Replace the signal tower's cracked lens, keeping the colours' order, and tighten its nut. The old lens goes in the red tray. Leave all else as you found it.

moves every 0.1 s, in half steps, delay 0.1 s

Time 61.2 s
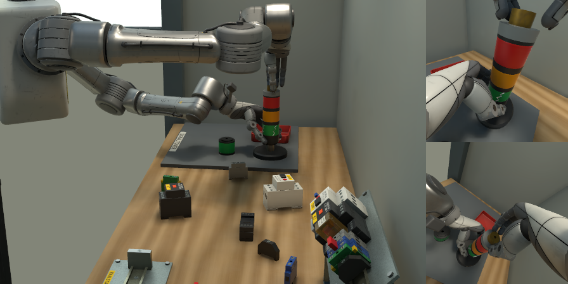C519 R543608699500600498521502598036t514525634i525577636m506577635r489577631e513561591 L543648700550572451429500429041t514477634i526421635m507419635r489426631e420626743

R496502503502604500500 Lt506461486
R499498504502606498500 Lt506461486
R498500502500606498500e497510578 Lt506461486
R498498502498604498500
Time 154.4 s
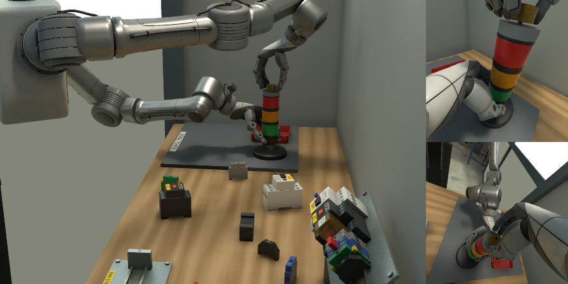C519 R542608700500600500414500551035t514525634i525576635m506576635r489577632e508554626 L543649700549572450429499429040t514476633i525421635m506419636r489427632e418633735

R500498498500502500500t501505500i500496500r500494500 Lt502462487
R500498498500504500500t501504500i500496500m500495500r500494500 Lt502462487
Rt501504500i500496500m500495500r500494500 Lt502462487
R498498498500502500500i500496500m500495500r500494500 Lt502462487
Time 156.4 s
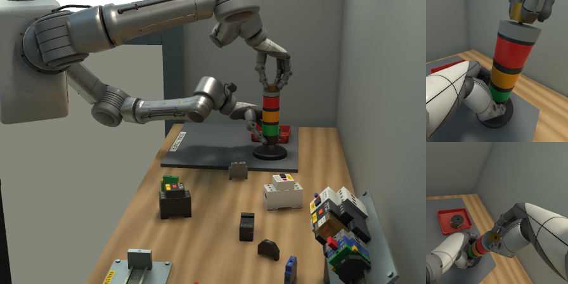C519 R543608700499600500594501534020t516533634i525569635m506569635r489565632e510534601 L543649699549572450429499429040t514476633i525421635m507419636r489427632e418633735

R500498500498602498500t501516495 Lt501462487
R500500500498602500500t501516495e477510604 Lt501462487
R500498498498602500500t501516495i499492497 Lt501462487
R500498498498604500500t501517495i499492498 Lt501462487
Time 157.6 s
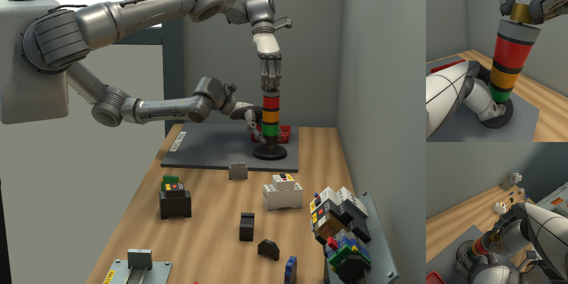C519 R543608700499600500511500401020t516532634i525569635m506569635r489565632e492539653 L543649699549572450429499429040t514476633i525421635m507419636r489427632e418633735

Rt500509498i499496499m500498499 Lt501462487
Rt500503499i500498500m500499500 Lt501462487
R499498496500498500500t500499500i500499500m500499500 Lt501462487
Ri500501500m500501500r500501500 Lt501462487
R498498498500494498500r500502500 Lt501462487
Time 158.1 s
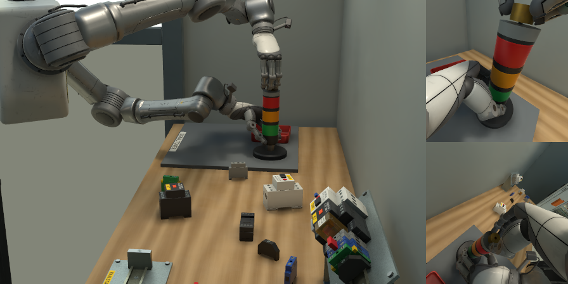C519 R543608700499600500512500401022t515530634i525569635m506569636r489565632e492539653 L543649699549572450429499429040t514476633i525421635m507419636r489427632e418633735

R498498498500472498500t500500499i500501500m500502500r500502500e500472490 Lt501462487
R497498496500446500500t500498500i500502500m500503500r500503500e507446472 Lt501462487
R497498496500422500500t499494500i500505500m500506500r500507500 Lt501462487
R499498496500406500500t499494500i500505500r500510500 Lt501462487
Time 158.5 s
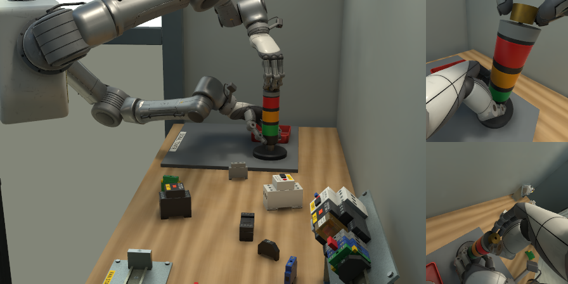C519 R543608700500600499533499406025t515530634i525571635m506572636r489567632e492532649 L543649699549572450429499429040t514476633i525421635m507419636r489427632e418633735

R500498498502400502500t499497500 Lt501462487
R500498498502398502500 Lt501462487
R498498498502396500500 Lt501462487
R498498498502396500500 Lt501462487
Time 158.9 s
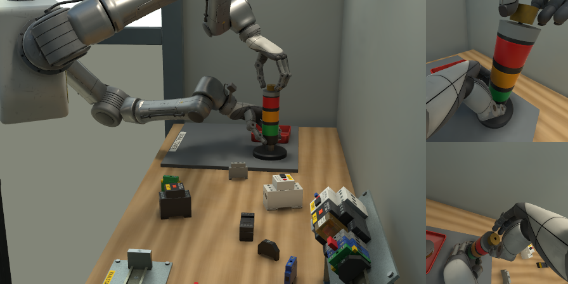C519 R543608700500600499592500462035t514525634i525576635m506577636r489577632e499521632 L543649699549572450429499429040t514476633i525421635m507419636r489427632e418633735

R500500498502398500500e527498405 Lt501462487
R500500500502398502500 Lt501462487
R500498500502398502500e520512415 Lt501462487
R502496498502400500500 Lt501462487
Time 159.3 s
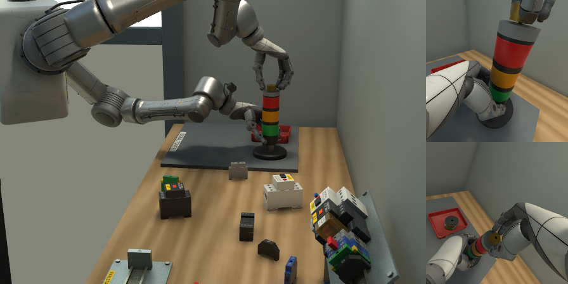C519 R542608700500600499592501539035t514525634i525576635m506577636r489577632e504519611 L543649700549572450429499429040t514476633i525421635m507419636r489427632e418633735

R500496498502412500500 Lt501462487
R502498500502428502500e499496484 Lt501462487
R502498502502436502500 Lt501462487
R503496504502440500500e506514499 Lt501462487
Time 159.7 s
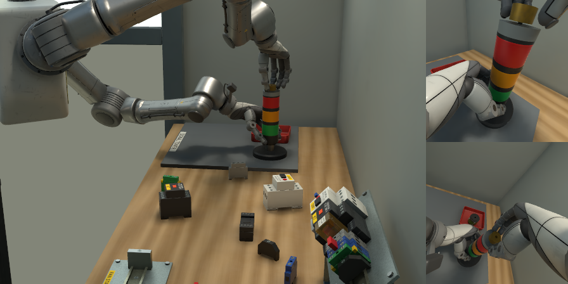C519 R542608699500600499551501586035t514525634i525576635m506577636r489577632e506519601 L543649699549572450429499429040t514476633i525421635m507419636r489427632e418633735

R500498502502442500500e524562479 Lt501462487
R500500500500442500500e535602471 Lt501462487
R500500498500438500500e533618481 Lt501462487
R501500496500424500500 Lt501462487
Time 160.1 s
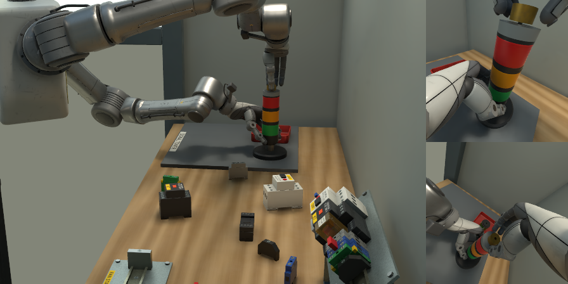C519 R543608700500600500515500599035t514525634i525576635m506577636r489577632e509530597 L543649699549572450429499429040t514476633i525421635m507419636r489427632e418633735

R500500498498408500500 Lt501462487
R496500503498400500500 Lt501462487
R494500503498400500500 Lt501462487
R496500501498410500500 Lt501462487
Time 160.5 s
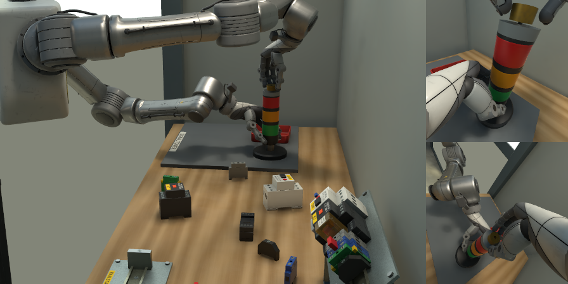C519 R543607699500600500451500587035t514525634i525576635m506577636r489577632e512549605 L543649699549572450429499429040t514476633i525421635m507419636r489427632e418633735

R496500501498430500500 Lt501462487
R494500499498460498500 Lt501462487
R495500497496486499500 Lt501462487
Lt501462487
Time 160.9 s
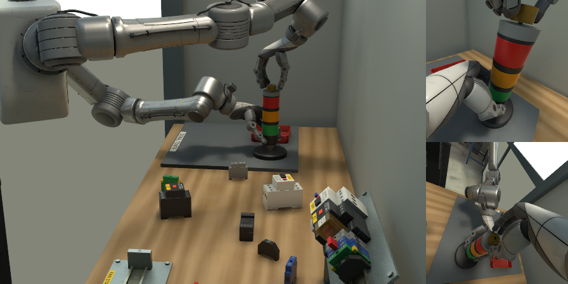C519 R543608700500600501414499551035t514525634i525576635m506577636r489577632e508554626 L543649700549572450429499429040t514476633i525421635m507419636r489427632e418633735

Lt501462487m501517494
Rt500502500i500498500m500498500r500497499 Lt501462487
Rt501505500i500495500m500494500r500494499 Lt501462487
R496498499500502498500 Lt501462487
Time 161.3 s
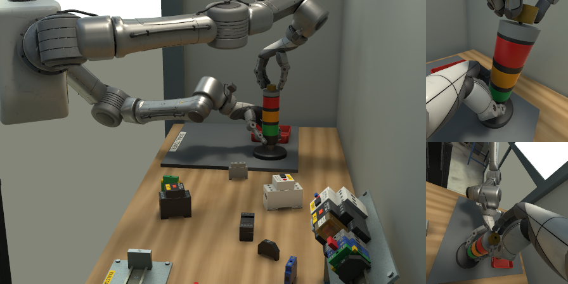C519 R543608700500600500414500551033t515526634i525575635m506575636r489575631e508554627 L543649700549572450429499429040t514476633i525421635m508419636r489427632e418633735

R495498497500504500500t501504500i500495500m500494500r500496500 Lt501462487
Rt501504500i500495500m500494500r500496500 Lt501462487
R496498499500502500500i500495500m500497500r500496500e495496507 Lt501462487
R498500498500508498500t500501500i499498500m500498499r500495500e502492498 Lt501462487
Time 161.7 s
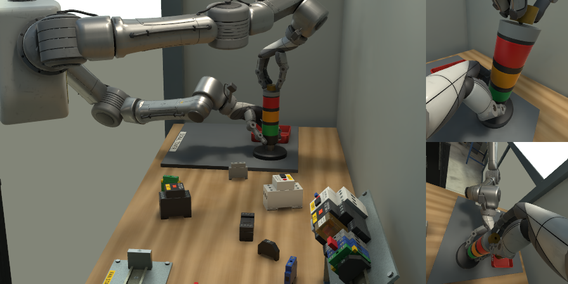C519 R543607700500600500415500553023t515530634i526569636m506569636r489569631e508553626 L543649700549572450429499429040t514477633i525421635m508419636r489427632e418633735

R500500498500530500500t501509498i499496498m500497498r500495500 Lt501462487
R497498496500556500500t501515496i498492497m500495498 Lt501462487
R499498496502580500500t501517495i499491497m500494498 Lt501462487
R499498496502594500500t501517495i499490497m500493498r500499500e514470393 Lt501462487
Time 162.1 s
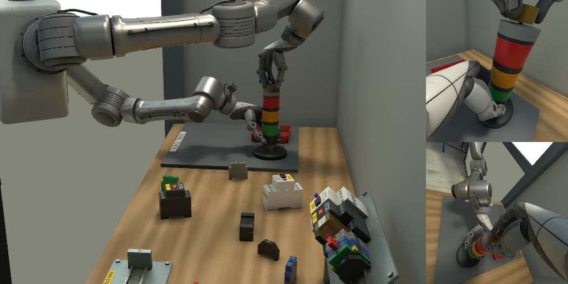C519 R543608700500600499435501576021t515532634i525569635m506569636r489564631e511551616 L543649700549572450429499429040t514477633i525421635m508419636r489427632e418633735

R498498498502596500500t501516495i499489497r500499500 Lt501462487
R498498498502592500500t501515496e495436440 Lt501462487
R498498498502584500500t501515496 Lt501462487
R498498498504576499500t501515496 Lt501462487
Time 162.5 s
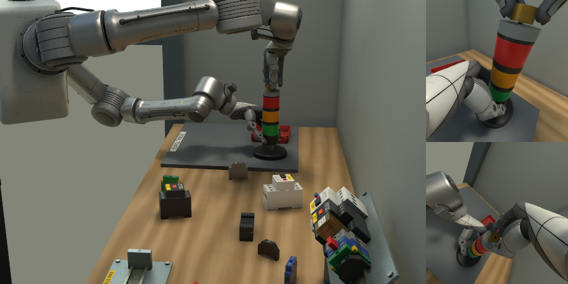C519 R543608699500600498500502600020t516532634i526569636m507569636r489563631e512541597 L543649699549572450429499429040t514476633i525421635m508419636r489427632e418633735

R496498499502572500500t501515496 Lt501462487
R496498499502574500500t501515496e495480505 Lt501462487
R496498501502576500500t501515495 Lt501462487
R496498501502580500500t501515495 Lt502462487
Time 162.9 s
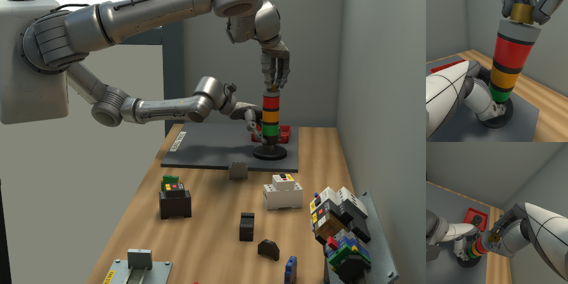C519 R543608699499600500553501585020t516533634i526569636m507569636r489563631e509530595 L543649699549572450429499429040t514477633i525421635m508419636r489427632e418633735

R496500501500592498500t501515495 Lt502462487
R498498502500600498500t501515495e495498570 Lt502462487
R498498502500602498500t501515495 Lt502462487
R498498502498602498500t501516496e484498599 Lt502462487
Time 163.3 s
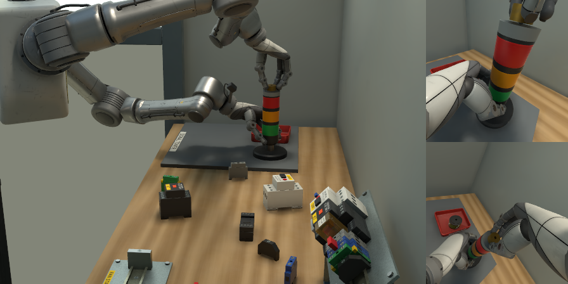C519 R543608699499600501592500539020t516532634i526569636m507568636r489563631e509531603 L543649699549572450429499429040t514476633i525421635m508419636r489427632e418633735

R498498500498604500500t501516496 Lt502462487
R498498500498604500500t501517496e475512605 Lt502462487
R498498500498602498500t501517495m500495498 Lt502462487
R498498500498602498500t501517495i498491497 Lt502462487
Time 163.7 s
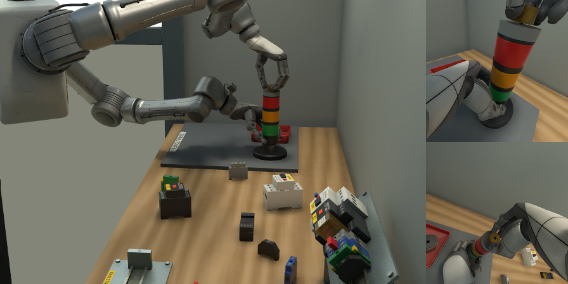C519 R543608699499600501593501463020t515531634i526568635m507567636r489563631e506531623 L543649699549572450429499429040t514477633i525421635m508419636r489427632e418633735

R498500500498604500500t501517495e463538603 Lt502462487
R498500498498600500500t501517495e449524608 Lt502462487m499517494
R498500498498584500500t501517495e444518602 Lt502462487
R498498498498564500500t501517495 Lt502462487
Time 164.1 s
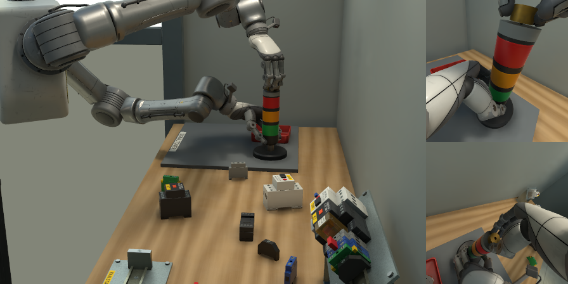C519 R543608699500600501534501406020t515531634i526567635m507567636r489563631e498536643 L543649699549572450429499429040t514476633i525421635m507419636r489427632e418633735

R498498498498532500500t501517495 Lt502462487
Rt501517495 Lt502462487
R497498496500500498500t501517495 Lt502462487
Rt501517495 Lt502462487
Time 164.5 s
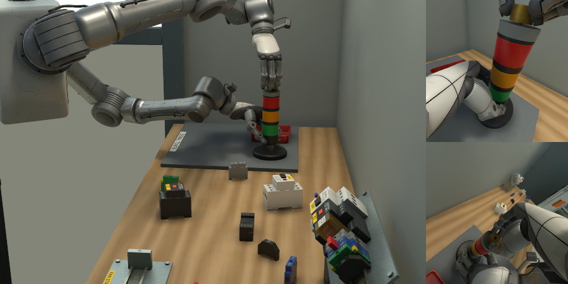C519 R543608700499600500513500401020t515531634i526568635m507568636r489563631e492539652 L543649699549572450429499429040t514476633i525421635m507419636r489427632e418633735

Rt501517495 Lt502462487
Rt501517495 Lt502462487
Rt501517495 Lt502462487
R500498498t501517495 Lt502462487
Rt501517495 Lt502462487
Rt501517495 Lt502462487
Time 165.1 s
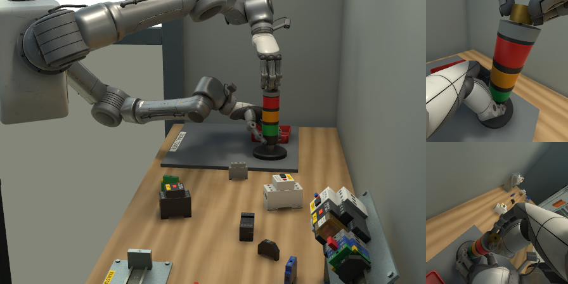C519 R543608700500600500513500401020t515532634i526568635m507568636r489563631e492539652 L543649699549572450429499429040t514476633i525421635m507419636r489427632e418633735

R499498496t501517495 Lt502462487
Rt501517495 Lt502462487
Rt501515496i498492498 Lt502462487
Rt500507498i499496499m500498499e490500510 Lt502462487
Rt500499500i501500500m500501500 Lt502462487
R500498498500498500500i500501500r500501500 Lt502462487
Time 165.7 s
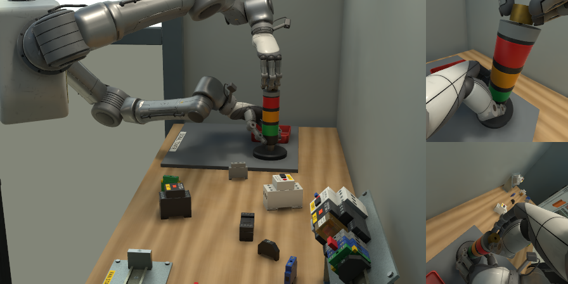C519 R543608700500600500514500401021t515531634i525568636m507568636r489563631e492538653 L543649699549572450429499429040t514476633i525421635m507419636r489427632e418633735

R500498498500496500500i500501500m500501500e492500510 Lt502462487
R498498498500478500500t500500499i500501500m500501500r500502500e497478493 Lt502462487
R498498498500452500500t500499500i500502500m500502500r500503500 Lt502462487m501517494
R499498496500426500500t499495500i500505500m500506500r500507500 Lt502462487
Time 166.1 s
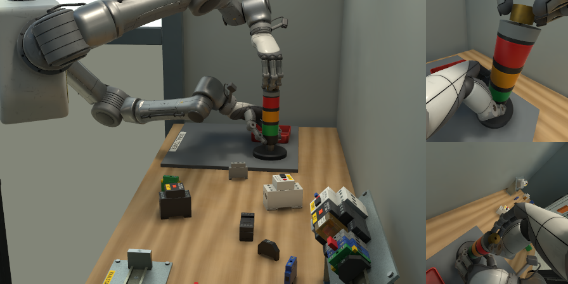C519 R543608700500600500521500402024t515529634i526570636m507570636r489564631e491535652 L543649699549572450429499429040t514476633i525421635m507419636r489427632e418633735

R499498496500408500500t499495500i499506499m500506499r500511500 Lt501462487
R497498496502400500500t500497500i499504500r500510500 Lt502462487
R498498498502400500500 Lt502462487
R498498498500398500500 L498508500t502462487
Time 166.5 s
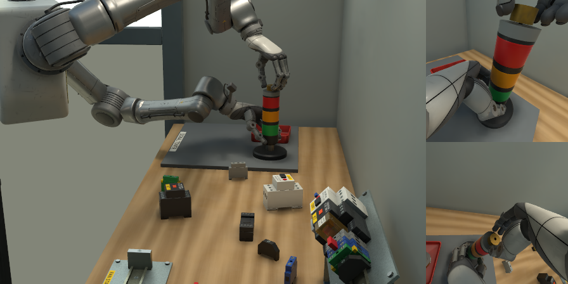C519 R543608699500600500582500443035t514525634i525576635m507576635r489576631e497523637 L543649700549572450429499429040t514477633i525421635m507419636r489427632e418633735

R498500498500398500500 Lt502462487
R500500498502398502500e528496403 Lt502462487
R500500498502398502500 Lt502462487
R500498498502398502500e522512412 Lt502462487
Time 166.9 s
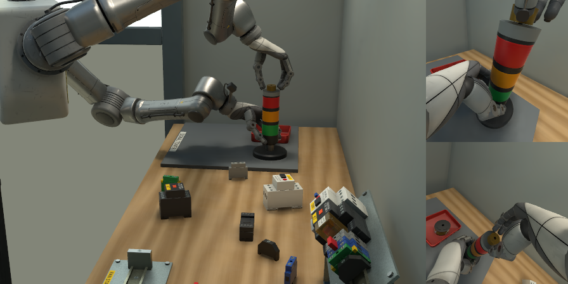C519 R543608700500600499599500517035t514525634i525576636m507577635r489577631e503519617 L543649700549572450429499429040t514477633i525421635m507419636r489427632e418633735

R500498498502400502500 Lt502462487
R500498500502410500500e507506452 Lt502462487
R502498500502426502500 Lt502462487
R502498500502436502500 Lt502462487
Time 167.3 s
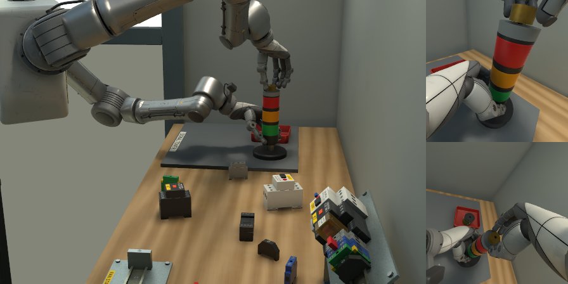C519 R542608699500600499563501577035t514525634i525576636m507577635r489577631e506520602 L543649700549572450429499429040t514476633i525421635m507419636r489427632e418633735

R502496502502442500500e504508499 Lt502462487
R500498502502442500500e521552484 Lt502462487
R498500500500442500500e534594473 Lt502462487
R500502498500440500500e533614479 Lt502462487
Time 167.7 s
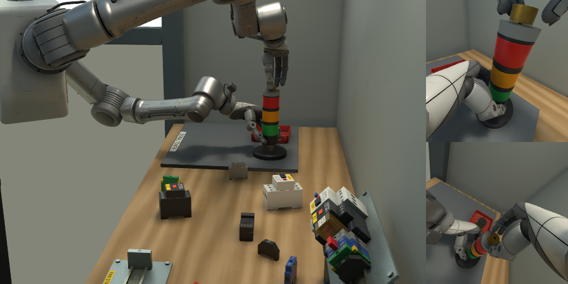C519 R543608700500600500523500597035t514525634i525576636m507577635r489577631e507523599 L543649700549572450429499429040t514477633i525421635m507419636r489427632e418633735

R500500498500426500500e525616505 Lt502462487
R498500498498412500500 Lt502462487
R498500500498402500500 Lt502462487
R496500503498400500500 Lt502462487
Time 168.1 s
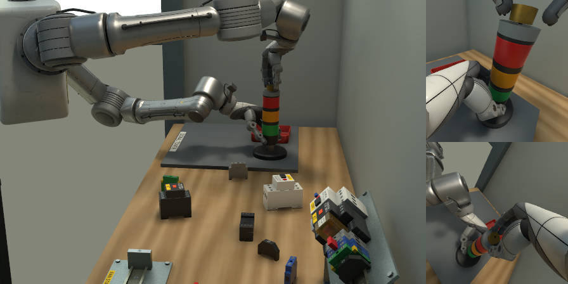C519 R543607699501600500464500593035t514525634i525576636m507577635r489577631e513545599 L543649700549572450429499429040t514477633i525421635m507419636r489427632e418633735

R496502501498410500500 Lt502462487
R496500501498424500500 Lt502462487
R496500499498454498500 Lt502462487
R494500499496482499500 Lt502462487
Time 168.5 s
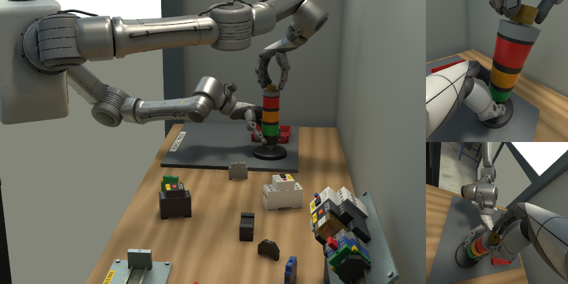C519 R543607700499600502416498555035t514525634i525576636m507577635r489577631e509554622 L543649700549572450429499429040t514477633i525421635m507419636r489427632e418633735

Re487490529 Lt502462487
Lt502462487
Lt502462487
Lt502462487
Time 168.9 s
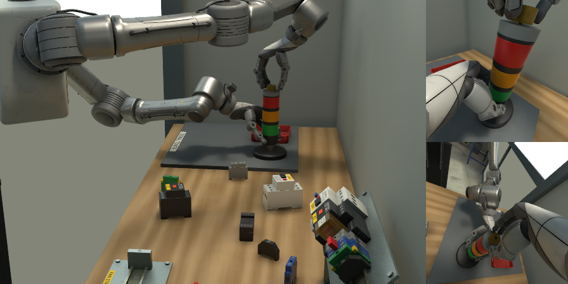C519 R543608700500600500414500552035t514525634i525576636m507577635r489577631e508552627 L543649700549572450429499429040t514477633i525421635m507419636r489427632e418633735

Lt502462487
Lt502462487
R496498499 Lt502462487
Lt502462487
Lt502462487
Lt502462487
R496500499 Lt502462487
Rt500503500i500497500m500498500r500498500 Lt502462487
R496498499500502500500t501505500i500494500m500496500r500496500 Lt502462487
Rt501505500i500494500m500496500r500496500 Lt502462487
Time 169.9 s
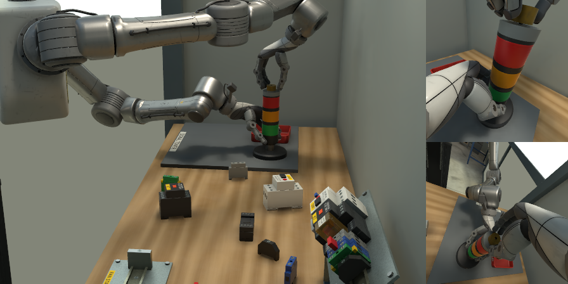C519 R543608700500600500415500552032t515526634i525574636m507575635r489576631e508552627 L543649700549572450429499429040t514477633i525421635m507419636r489427632e418633735

R498500498500502500500t501504500i500494500m500496500r500496500 Lt502462487
R496500499500504500500t501504500i500494500m500496500r500496500 Lt502462487
Ri500499499m500496500r500496500 Lt502462487
R498500498500512500500t500499500i500500499m500496500r500496500 Lt502462487
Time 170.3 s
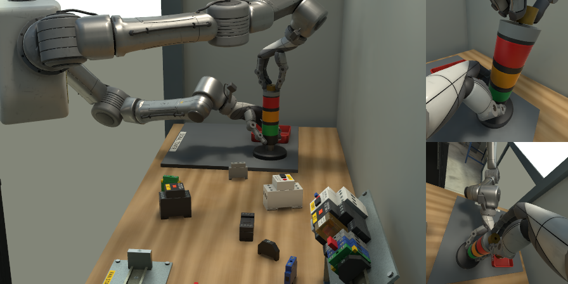C519 R543608700500600500416500554023t515530634i525568636m507570635r489570631e508552626 L543649700549572450429499429040t514477633i525421635m507419636r489427632e418633735

R498500498500538500500m500498500r500496500 Lt502462487
R500498498502564500500t501507498i499494499m500500499r500494500 Lt502462487
R499498496502586500500t501514497i499491498m500499499 Lt502462487
R499498496502596500500t502519495i499488497m500496498e511462400 Lt502462487
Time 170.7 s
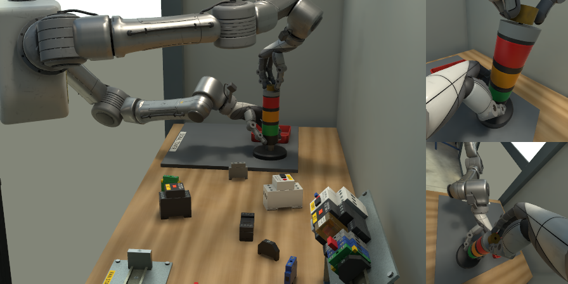C519 R543608700500600499439501580022t515530634i525568635m507569635r489564631e511551614 L543649700549572450429499429040t514476633i525421635m507419636r489427632e418633735

R497498496502596500500t501517495 Lt502462487
R498498498502590500500t501516495e492432451 Lt502462487
R496498501502580500500t501516495e485418485 Lt502462487
R496498501502572500500t501515495i497487496 Lt502462487
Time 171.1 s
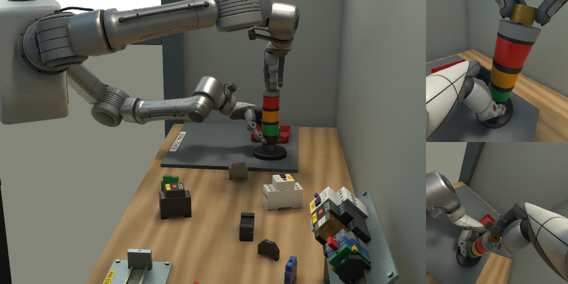C519 R543608700500600499505501600020t516532634i526569636m507569635r489562631e512539596 L543649700549572450429499429040t514477633i525421635m507419636r489427632e418633735

R496498499502570500500t501516495e487452505 Lt502462487
R496498499502572500500t501516495e501506496 Lt502462487
R498498498502578498500t501516495 Lt502462487
R498500498500588498500t501515496m500495498 Lt502462487
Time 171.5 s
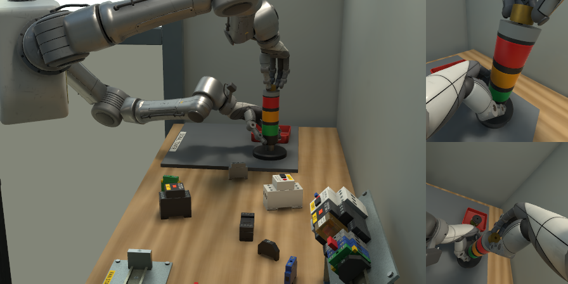C519 R543608699499600500556501583021t516532634i525569636m507569635r489562631e509529595 L543649699549572450429499429040t514477633i525421635m507419636r489427632e418633735

R496500501500596498500t501515496 Lt502462487
R498498502500600498500t501515496e494498576 Lt502462487
R498498500498602500500t501515496 Lt502462487
R498500500498604500500t501516496 Lt502462487
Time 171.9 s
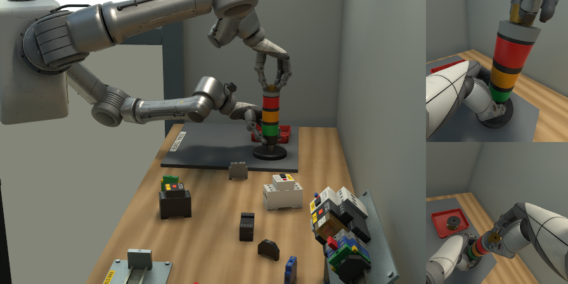C519 R543608700499600501597500524021t515532634i525568636m507569635r489562631e509531604 L543649699549572450429499429040t514477633i525421635m507419636r489427632e418633735

R498498500498604498500t501516496e478506606 Lt502462487
R498498500498604498500t501516495 Lt502462487
R498500500498602498500t501516495e466514608 Lt502462487
R498500498496602501500t501517495 Lt502462487
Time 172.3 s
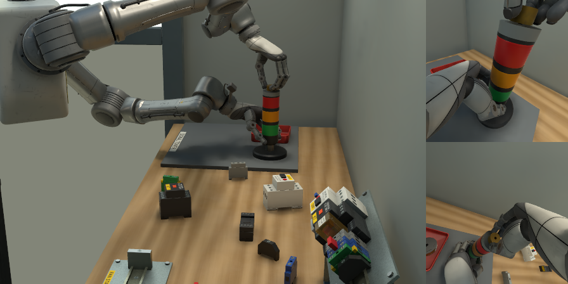C519 R543608700500600501586501449021t515531634i525568636m507569634r489562631e505532624 L543649699549572450429499429040t514477633i525421635m507419636r489427632e418633735

R498500498496604501500t501517495e457536604 Lt502462487
R498500498498596500500t501517495e447524604 Lt502462487
R498498498498580500500t501517495i499489496m499497499e443522593 Lt502462487
R498498498498554500500t501517495 Lt502462487
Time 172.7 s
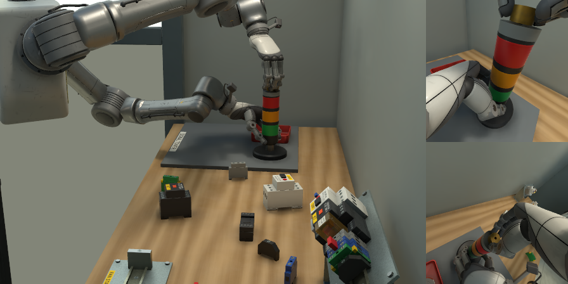C519 R543608700500600501529501404021t515531634i525568636m507568634r489562631e496536645 L543649699549572450429499429040t514477633i525421635m507419636r489427632e418633735

R498498498t501517495 Lt502462487
R497498496500504498500t501516495 Lt502462487
Rt501516495i497488496 Lt503462487
R497498496500500500500t501516495 Lt503462487
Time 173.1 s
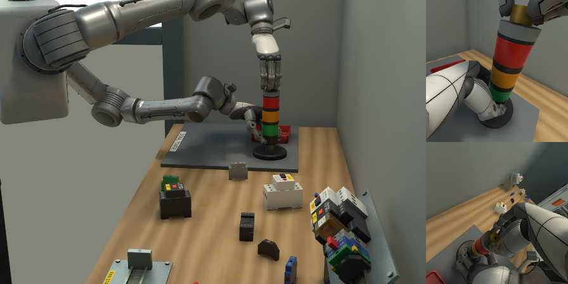C519 R542608700500600500512500401020t515532634i526568635m506568634r489562631e492539653 L543649700549572450429499429040t514477633i525421635m507419636r489427632e418633735

Rt500508498i499494499m500498500 Lt503462487
R498498498500498500500t500501500i501500500m500501500 Lt503462487
Rt500499500i501500500r500501500 Lt503462487
R499500496500498500500i500500499m500501500 Lt503462487
